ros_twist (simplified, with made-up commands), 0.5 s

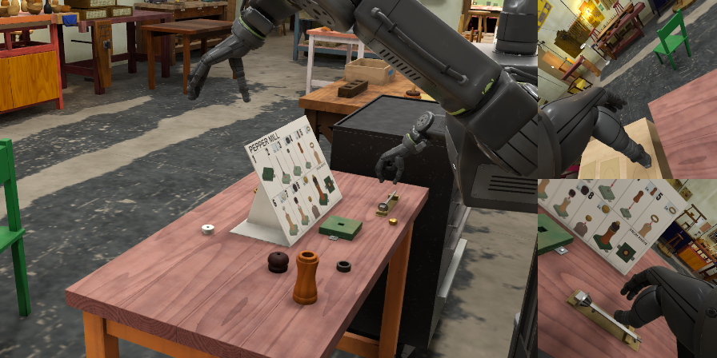R 194 -711 90, 2 7 -100, 97 -24 0, 26, tips 12 20 105, 20 59 106, 5 59 105, -8 34 56, -18 33 50. L 548 -53 453, 0 0 -100, -100 0 0, 81, tips 13 10 103, 18 -89 104, 3 -90 105, -11 -90 102, -24 -88 86. Base. Camera 272 1012 690, 15 -93 -34, -98 -18 4

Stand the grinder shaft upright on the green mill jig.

right_twist: {linear: {x: -0.009, y: -0.014, z: -0.023}, angular: {x: 0.00, y: -0.01, z: -0.01}}
right_gripper: {position: 0.026}
right_thumb: {thumb_x: 0.000, thumb_y: 0.000, thumb_z: 0.000}
right_index: {index_x: 0.000, index_y: 0.000, index_z: 0.000}
right_middle: {middle_x: 0.000, middle_y: 0.000, middle_z: 0.000}
right_ring: {ring_x: 0.000, ring_y: 0.000, ring_z: 0.000}
right_little: {little_x: 0.000, little_y: 0.000, little_z: 0.000}
left_twist: {linear: {x: 0.000, y: 0.000, z: 0.000}, angular: {x: 0.00, y: 0.00, z: 0.00}}
left_gripper: {position: 0.081}
left_thumb: {thumb_x: 0.000, thumb_y: 0.000, thumb_z: 0.000}
left_index: {index_x: 0.000, index_y: 0.000, index_z: 0.000}
left_middle: {middle_x: 0.000, middle_y: 0.000, middle_z: 0.000}
left_ring: {ring_x: 0.000, ring_y: 0.000, ring_z: 0.000}
left_little: {little_x: 0.000, little_y: 0.000, little_z: 0.000}
cmd_vel: {linear: {x: 0.000, y: 0.000}, angular: {z: 0.000}}
